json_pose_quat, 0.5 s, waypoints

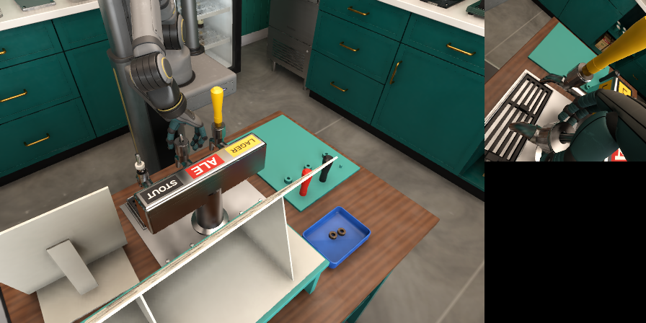R 420 -181 205, -7 -30 -95, 23 92 -30, 46, tips 13 10 105, 20 68 106, 5 68 106. Base. Camera 968 -458 747, -54 46 -71, 63 77 2
{"arm": {"position": [0.420, -0.181, 0.205], "rotation": [0.017, -0.122, -0.980, 0.153], "gripper": 0.046, "thumb": [0.013, 0.010, 0.105], "index": [0.020, 0.068, 0.106], "middle": [0.005, 0.068, 0.106]}, "base": [0.000, 0.000, 0.000]}

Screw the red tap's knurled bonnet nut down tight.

{"arm": {"position": [0.418, -0.181, 0.205], "rotation": [-0.056, 0.354, -0.922, 0.150], "thumb": [0.013, 0.011, 0.105], "index": [0.020, 0.067, 0.106]}}
